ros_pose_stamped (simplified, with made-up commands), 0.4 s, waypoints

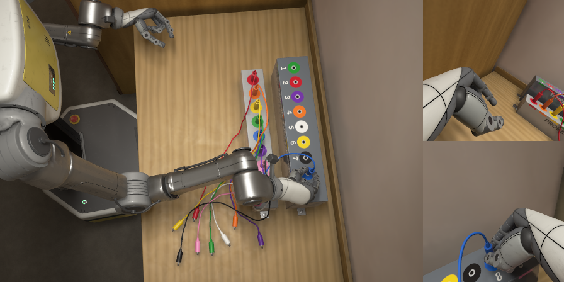R 750 -352 200, 52 48 -71, 69 -72 2, 2, tips 16 37 135, 18 63 136, 7 49 67, -11 47 60. L 415 155 160, 54 -67 -51, -78 -63 0, 12, tips 15 -30 134, 17 -71 135, 7 -47 80, -11 -44 71. Base. Camera 443 -519 1460, 4 24 -97, 98 -18 -1
right_pose: {position: {x: 0.7501, y: -0.3524, z: 0.1998}, orientation: {x: -0.855, y: -0.350, z: -0.359, w: 0.132}}
right_gripper: {position: 0.0022}
right_thumb: {thumb_x: 0.0164, thumb_y: 0.0375, thumb_z: 0.1346}
right_index: {index_x: 0.0182, index_y: 0.0629, index_z: 0.1361}
right_middle: {middle_x: 0.0071, middle_y: 0.0489, middle_z: 0.0675}
right_ring: {ring_x: -0.0111, ring_y: 0.0470, ring_z: 0.0595}
left_pose: {position: {x: 0.4152, y: 0.1552, z: 0.1604}, orientation: {x: 0.784, y: -0.372, z: 0.448, w: 0.214}}
left_gripper: {position: 0.0125}
left_thumb: {thumb_x: 0.0152, thumb_y: -0.0305, thumb_z: 0.1343}
left_index: {index_x: 0.0166, index_y: -0.0709, index_z: 0.1353}
left_middle: {middle_x: 0.0071, middle_y: -0.0473, middle_z: 0.0798}
left_ring: {ring_x: -0.0110, ring_y: -0.0436, ring_z: 0.0715}
base: {forward: 0.0000, left: 0.0000, turn_left: 0.000}

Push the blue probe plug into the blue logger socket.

right_pose: {position: {x: 0.7489, y: -0.3516, z: 0.1885}, orientation: {x: -0.851, y: -0.356, z: -0.368, w: 0.117}}
right_gripper: {position: 0.0000}
right_thumb: {thumb_x: 0.0194, thumb_y: 0.0564, thumb_z: 0.1281}
right_index: {index_x: 0.0204, index_y: 0.0448, index_z: 0.1293}
right_middle: {middle_x: 0.0071, middle_y: 0.0490, middle_z: 0.0678}
right_ring: {ring_x: -0.0110, ring_y: 0.0468, ring_z: 0.0599}
left_pose: {position: {x: 0.4144, y: 0.1559, z: 0.1607}, orientation: {x: 0.785, y: -0.372, z: 0.449, w: 0.212}}
left_gripper: {position: 0.0122}
left_thumb: {thumb_x: 0.0150, thumb_y: -0.0311, thumb_z: 0.1342}
left_index: {index_x: 0.0166, index_y: -0.0706, index_z: 0.1353}
left_middle: {middle_x: 0.0069, middle_y: -0.0475, middle_z: 0.0787}
left_ring: {ring_x: -0.0111, ring_y: -0.0438, ring_z: 0.0718}
base: {forward: -0.0001, left: 0.0005, turn_left: 0.000}
